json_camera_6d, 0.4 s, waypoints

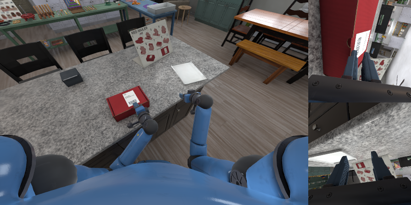R 217 -56 730, -16 -23 96, -97 19 -12, 50. L -122 20 676, -47 -45 76, -18 -79 -58, 14. Base. Head 0 55. Camera 1682, 0 -57 -82
{"right": {"position": [0.217, -0.056, 0.730], "rotation": [0.150, 0.954, 0.258, -0.975, 0.186, -0.122], "gripper": 0.050}, "left": {"position": [-0.122, 0.020, 0.676], "rotation": [-0.866, 0.408, -0.288, -0.180, -0.794, -0.581], "gripper": 0.014}, "base": [0.000, 0.000, 0.000], "head": [0.001, 0.961]}

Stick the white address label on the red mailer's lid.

{"right": {"position": [0.217, -0.056, 0.730], "rotation": [0.150, 0.955, 0.257, -0.975, 0.186, -0.122], "gripper": 0.050}, "left": {"position": [-0.137, 0.000, 0.693], "rotation": [-0.866, 0.410, -0.287, -0.313, -0.891, -0.329], "gripper": 0.000}, "base": [0.000, 0.000, 0.000], "head": [0.002, 0.961]}
